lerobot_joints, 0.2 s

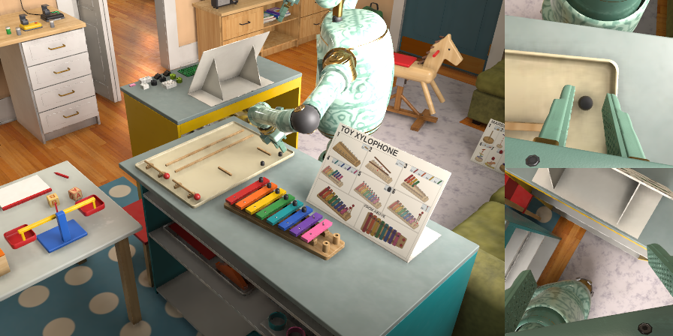R joints 58 127 -19 138 -84 85 -175, 327 -363 382, 41 -2 -91, -2 -100 1, 110. L joints 80 71 -100 125 -105 81 -114, 296 258 46, -37 -33 -87, -66 76 -1, 29. Torso joints 285. Base. Camera 258 2058 1127, 7 -83 -55, -100 -8 0
{"right_j1.pos": 57.5, "right_j2.pos": 127.5, "right_j3.pos": -18.5, "right_j4.pos": 137.5, "right_j5.pos": -84.1, "right_j6.pos": 85.0, "right_j7.pos": -174.6, "right_grip.pos": 100, "left_j1.pos": 79.6, "left_j2.pos": 70.6, "left_j3.pos": -99.5, "left_j4.pos": 125.3, "left_j5.pos": -105.3, "left_j6.pos": 81.4, "left_j7.pos": -114.0, "left_grip.pos": 26, "t1.pos": 285.1, "forward.pos": 0.0, "left.pos": 0.0, "turn_left.pos": 0.0}

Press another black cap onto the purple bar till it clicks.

{"right_j1.pos": 57.8, "right_j2.pos": 127.6, "right_j3.pos": -18.7, "right_j4.pos": 137.5, "right_j5.pos": -84.1, "right_j6.pos": 85.0, "right_j7.pos": -174.7, "right_grip.pos": 100, "left_j1.pos": 77.4, "left_j2.pos": 69.5, "left_j3.pos": -100.2, "left_j4.pos": 123.1, "left_j5.pos": -105.9, "left_j6.pos": 79.0, "left_j7.pos": -114.5, "left_grip.pos": 26, "t1.pos": 285.0, "forward.pos": -0.1, "left.pos": 0.0, "turn_left.pos": 0.0}
